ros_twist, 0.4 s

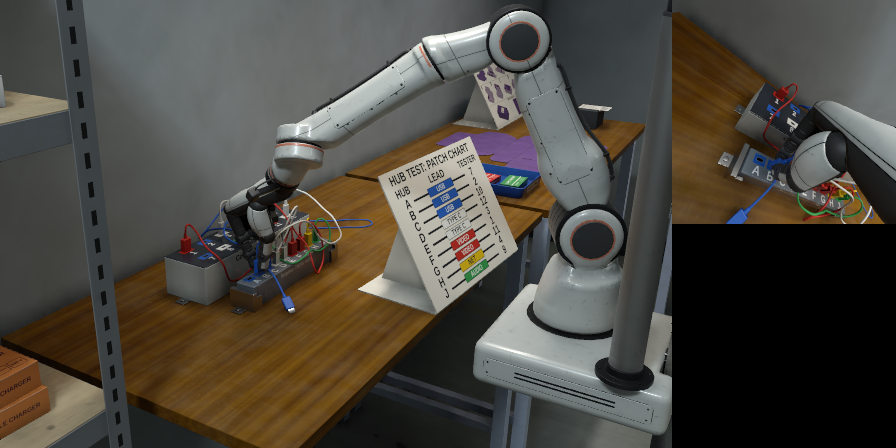R 656 185 958, -2 -10 -99, 99 -15 -1, 0, tips 21 48 177, 24 73 178, 9 63 90, -14 59 80, -31 59 73. Base. Camera -199 1270 1560, 49 -80 -36, -85 -52 1

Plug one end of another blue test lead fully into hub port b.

twist: {linear: {x: -0.004, y: 0.003, z: -0.007}, angular: {x: 0.00, y: 0.00, z: 0.00}}
gripper: {position: 0.000}
thumb: {thumb_x: 0.007, thumb_y: 0.053, thumb_z: -0.029}
index: {index_x: 0.013, index_y: -0.053, index_z: -0.035}
middle: {middle_x: 0.000, middle_y: 0.000, middle_z: 0.004}
ring: {ring_x: 0.000, ring_y: 0.000, ring_z: 0.000}
little: {little_x: 0.000, little_y: 0.000, little_z: 0.000}
cmd_vel: {linear: {x: 0.000, y: 0.000}, angular: {z: 0.000}}
